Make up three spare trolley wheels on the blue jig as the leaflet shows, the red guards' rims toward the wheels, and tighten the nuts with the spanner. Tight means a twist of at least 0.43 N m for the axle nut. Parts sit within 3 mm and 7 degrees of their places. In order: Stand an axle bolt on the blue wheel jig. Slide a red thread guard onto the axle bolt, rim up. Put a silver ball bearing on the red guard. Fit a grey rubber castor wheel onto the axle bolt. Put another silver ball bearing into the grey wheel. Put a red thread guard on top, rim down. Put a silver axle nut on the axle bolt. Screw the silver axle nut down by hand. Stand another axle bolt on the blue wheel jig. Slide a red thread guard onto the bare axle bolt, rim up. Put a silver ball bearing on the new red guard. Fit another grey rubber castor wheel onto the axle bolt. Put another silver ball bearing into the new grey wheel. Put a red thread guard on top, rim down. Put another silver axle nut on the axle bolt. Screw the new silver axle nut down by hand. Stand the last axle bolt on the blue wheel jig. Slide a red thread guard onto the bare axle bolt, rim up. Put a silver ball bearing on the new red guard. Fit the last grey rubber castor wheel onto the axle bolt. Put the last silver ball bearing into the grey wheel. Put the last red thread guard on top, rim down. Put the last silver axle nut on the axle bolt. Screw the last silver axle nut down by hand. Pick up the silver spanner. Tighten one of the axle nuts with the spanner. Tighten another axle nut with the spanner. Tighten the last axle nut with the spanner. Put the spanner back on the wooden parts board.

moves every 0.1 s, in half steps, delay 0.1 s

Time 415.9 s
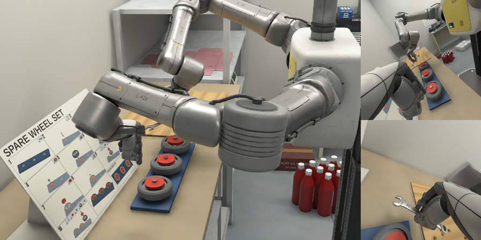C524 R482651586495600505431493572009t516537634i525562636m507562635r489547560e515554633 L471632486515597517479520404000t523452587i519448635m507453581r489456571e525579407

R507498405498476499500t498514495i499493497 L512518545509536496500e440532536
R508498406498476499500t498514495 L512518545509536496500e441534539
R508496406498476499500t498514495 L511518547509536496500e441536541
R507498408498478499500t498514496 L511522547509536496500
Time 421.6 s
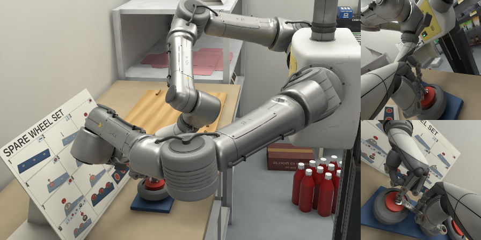C524 R485659525496600506410494543009t516537633i526562635m506562635r489547560e507565584 L477658509529594519438534429000t523452587i519449634m507453580r489456571e503601425

Rt495513496e487538520
R503498499500504500500t495513496
R508500498501514503500t495513496
R516498493502524504500t495513496
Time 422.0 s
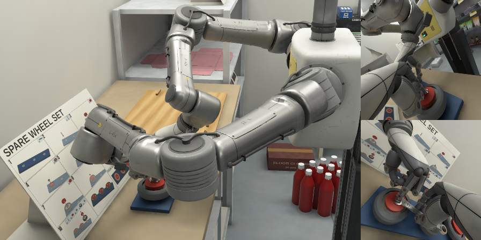C524 R485659525496600507412493547009t516537634i526562635m506562635r489547560e506570585 L477658509529594519438534429000t523452587i519448635m507453580r489456571e503601425

R520498491502532504500t495513495i499493498
R519498488502536504500t495513496
R520500487504536505500t495512496i498492498m500493497
R521500485504534505500t494511496
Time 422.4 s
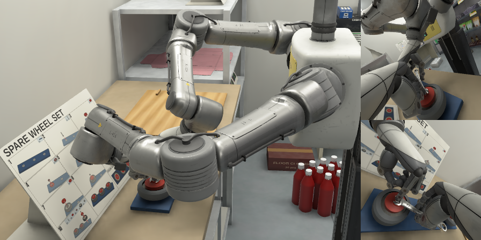C524 R488659523495599510425490566009t517538633i526563636m507564636r489547560e507573577 L477658509529594519438534429000t523452587i519448635m507453580r489456571e503601425

R518500485502530504500t494511496i498491497m500491496e504540467
R514500490502522501500t494510496e500542481
R509500494t494510497e500526488
Rt494509497m499490496e501508494
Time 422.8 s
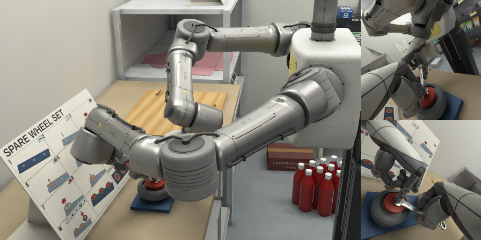C524 R490659521495599513437487576009t517539633i526564636m508565636r489547560e508579573 L477658509529594519438534429000t523452587i519448634m507453580r489456571e503601425

R507498497500500500500t494509497
R507498497t494509497
Rt494509496m499489495
Rt494509496
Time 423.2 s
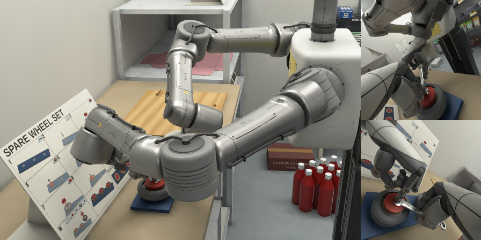C524 R490659521495599513437487576009t517539633i526564636m507565636r489547560e508579572 L477658509529594519438534429000t523452587i519448635m507453580r489456571e504602425

Rt494509496
Rt494509497
Rt494509497
Rt494509497
Rt494509497
R506498499498498499500t494509497
R500498504495486497500t494509497i498490496
R494498510493474493500t494509497e493476531
R490498513493472493500t494509497i498491497e495466530
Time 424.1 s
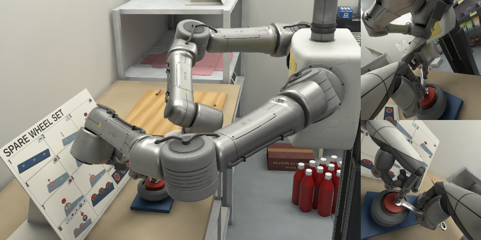C524 R490659521495599511432489573009t517538633i526563635m507563635r489547560e507577576 L477658509529594519438534429000t523452587i518448635m507453580r489456571e504601425

R491498511494476494500t494511497m499493497e497472528
R493498507496486495500t494513496i499493498e497486520
Rt495514496m500495498e498496511
Rt495514496
